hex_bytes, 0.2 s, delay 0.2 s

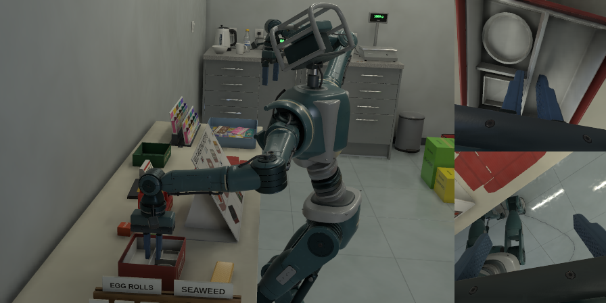R 187 380 2144, 0 100 0, 41 0 91, 110. L -173 714 1296, 0 100 -1, -100 0 8, 18. Base. Camera 774, 1 31 95, 100 -4 0

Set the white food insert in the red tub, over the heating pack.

8008008008008008000008057FC74C800800800D6B800800800
